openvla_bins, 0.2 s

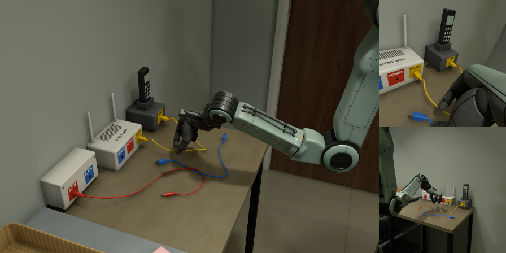R -38 63 1320, -40 81 44, -16 -53 83, 10, tips 19 36 148, 21 77 150, 8 53 90, -13 48 80. Base. Camera 1608, 0 -85 -53

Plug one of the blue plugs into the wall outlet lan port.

130 130 129 127 132 155 22 128 128 128 128 128 128 128 128 128 128 128 128 128 128 128
